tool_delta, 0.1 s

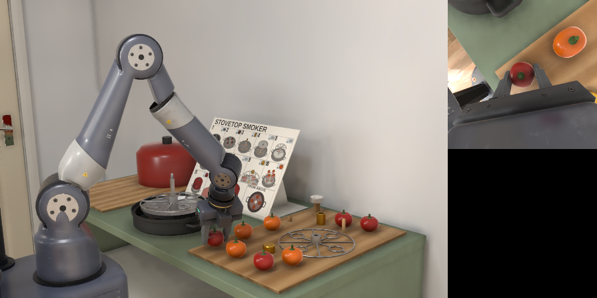R -38 522 1361, -15 91 40, 93 -1 36, 47. Base. Camera 562, -1 20 98, 100 3 0

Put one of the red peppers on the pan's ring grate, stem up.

R522496483500500500498 B500500500
